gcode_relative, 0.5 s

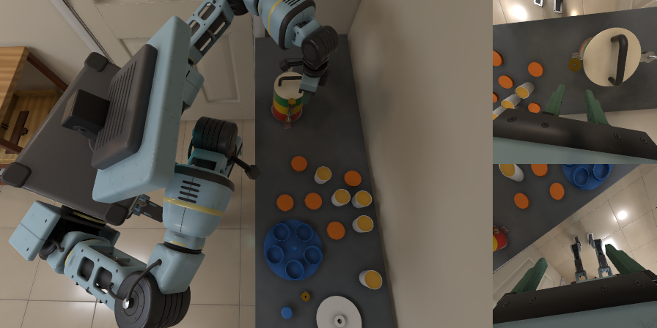R 361 57 294, 0 0 -100, 0 -100 0, 110. L 479 412 220, 0 0 -100, -4 100 0, 37. Base. Camera 521 -117 943, -18 30 -94, 93 37 -6

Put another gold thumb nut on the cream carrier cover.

T2 G91 G1 X39.9 Y13.9 Z2.6 A-0.1 B0.0 C13.8 S37.4
